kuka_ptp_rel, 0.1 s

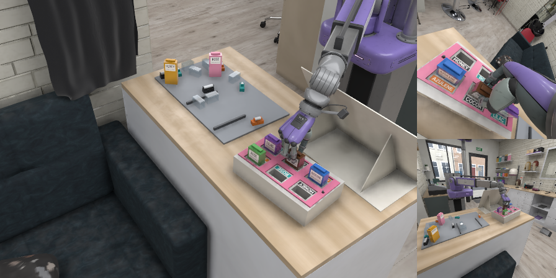R joints -30 89 155 -15 -61 29, 691 341 990, -10 -1 -100, 99 8 -10, 21, tips 14 29 122, 23 64 123, 6 65 123, -8 29 64, -17 31 56. Torso joints 709. Base. Camera 1453 959 1869, -44 -61 -65, -82 58 1

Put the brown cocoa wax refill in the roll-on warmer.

PTP_REL {A1 -0.02, A2 -0.19, A3 -0.2, A4 -0.04, A5 0.17, A6 0.08}
GRIP(6.0)
SET_thumb({thumb_x 0.0, thumb_y -3.0, thumb_z 2.0})
SET_index({index_x -0.5, index_y 2.0, index_z 1.0})
SET_middle({middle_x 0.1, middle_y 1.9, middle_z 1.0})
